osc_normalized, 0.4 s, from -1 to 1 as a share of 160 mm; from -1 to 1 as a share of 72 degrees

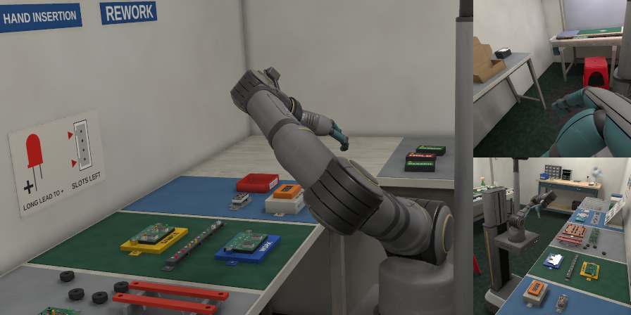R 286 -119 269, 30 -74 -60, -95 -25 -16, 81, tips 13 -10 103, 18 89 104, 3 90 105. Camera -210 995 527, 51 -83 -23, -86 -51 -7

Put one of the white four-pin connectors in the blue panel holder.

[0.000, -0.002, -0.062, 0.000, 0.000, 0.000, -1.00, 0.000, 0.000, 0.000, 0.000, 0.000, 0.000, 0.000, 0.000, 0.000]
